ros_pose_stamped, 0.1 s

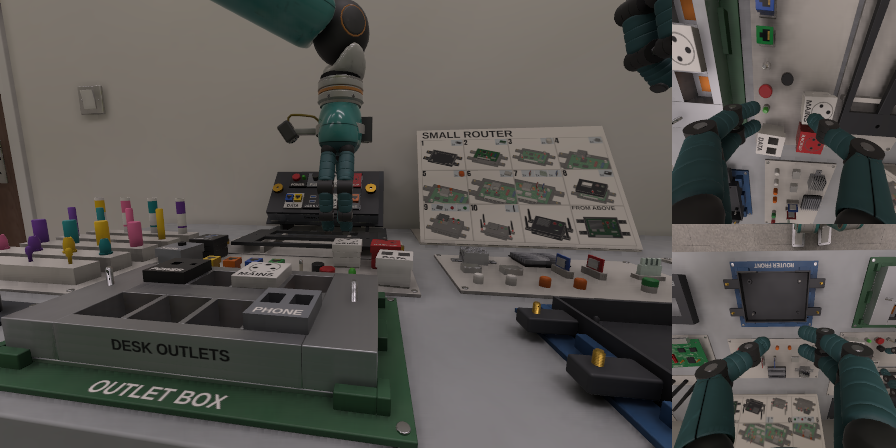R 414 -231 216, 0 0 -100, 0 100 0, 30, tips 0 -24 146, 12 23 147, -12 23 147. L 561 45 82, -1 0 -100, 100 -2 -1, 52, tips 0 35 145, 12 -34 147, -12 -34 147. Base. Camera 184 10 134, 98 11 -16, 11 -99 0
right_pose: {position: {x: 0.4139, y: -0.2307, z: 0.2158}, orientation: {x: 0.001, y: 1.000, z: 0.000, w: 0.000}}
right_gripper: {position: 0.0304}
right_thumb: {thumb_x: 0.0000, thumb_y: -0.0241, thumb_z: 0.1456}
right_index: {index_x: 0.0115, index_y: 0.0235, index_z: 0.1467}
right_middle: {middle_x: -0.0115, middle_y: 0.0235, middle_z: 0.1467}
left_pose: {position: {x: 0.5612, y: 0.0450, z: 0.0824}, orientation: {x: -0.714, y: -0.700, z: 0.003, w: 0.002}}
left_gripper: {position: 0.0517}
left_thumb: {thumb_x: 0.0000, thumb_y: 0.0350, thumb_z: 0.1453}
left_index: {index_x: 0.0115, index_y: -0.0337, index_z: 0.1466}
left_middle: {middle_x: -0.0115, middle_y: -0.0339, middle_z: 0.1466}
base: {forward: 0.0000, left: 0.0000, turn_left: 0.000}

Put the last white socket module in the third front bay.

right_pose: {position: {x: 0.4139, y: -0.2307, z: 0.2158}, orientation: {x: 0.001, y: 1.000, z: 0.001, w: 0.000}}
right_gripper: {position: 0.0308}
right_thumb: {thumb_x: 0.0000, thumb_y: -0.0243, thumb_z: 0.1456}
right_index: {index_x: 0.0115, index_y: 0.0230, index_z: 0.1470}
right_middle: {middle_x: -0.0115, middle_y: 0.0230, middle_z: 0.1470}
left_pose: {position: {x: 0.6041, y: 0.0396, z: 0.0774}, orientation: {x: -0.711, y: -0.704, z: 0.003, w: 0.002}}
left_gripper: {position: 0.0522}
left_thumb: {thumb_x: 0.0000, thumb_y: 0.0356, thumb_z: 0.1453}
left_index: {index_x: 0.0115, index_y: -0.0345, index_z: 0.1472}
left_middle: {middle_x: -0.0115, middle_y: -0.0345, middle_z: 0.1473}
base: {forward: -0.0001, left: 0.0001, turn_left: 0.000}
